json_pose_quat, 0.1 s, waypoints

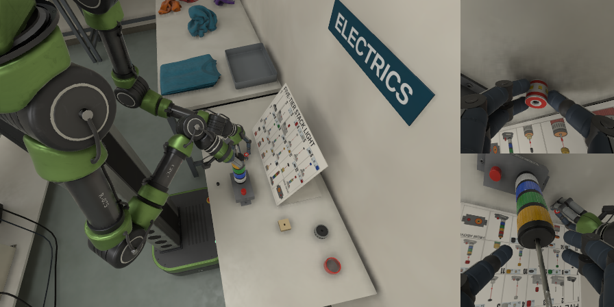R 340 -46 229, 37 30 -88, -47 88 10, 56, tips 0 -37 145, 12 38 147, -12 35 147. L 402 87 22, 26 -38 -89, 73 68 -8, 18, tips 0 19 145, 12 -16 147, -12 -15 147. Base. Camera 301 -519 947, 3 56 -83, 98 -18 -9
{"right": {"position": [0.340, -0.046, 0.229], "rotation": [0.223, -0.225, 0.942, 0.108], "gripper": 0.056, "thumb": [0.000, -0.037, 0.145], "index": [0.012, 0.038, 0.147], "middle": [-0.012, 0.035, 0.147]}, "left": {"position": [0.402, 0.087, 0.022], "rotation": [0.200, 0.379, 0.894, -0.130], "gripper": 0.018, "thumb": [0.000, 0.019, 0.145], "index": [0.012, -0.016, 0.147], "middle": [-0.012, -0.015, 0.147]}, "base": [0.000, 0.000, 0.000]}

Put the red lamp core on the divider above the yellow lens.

{"right": {"position": [0.320, -0.070, 0.241], "rotation": [0.223, -0.221, 0.943, 0.107], "gripper": 0.057, "index": [0.012, 0.037, 0.147], "middle": [-0.012, 0.036, 0.147]}, "left": {"position": [0.402, 0.087, 0.041], "rotation": [0.200, 0.381, 0.893, -0.129], "gripper": 0.002, "thumb": [0.000, 0.013, 0.144], "index": [0.012, -0.014, 0.146], "middle": [-0.012, -0.012, 0.145]}, "base": [0.001, 0.000, 0.000]}
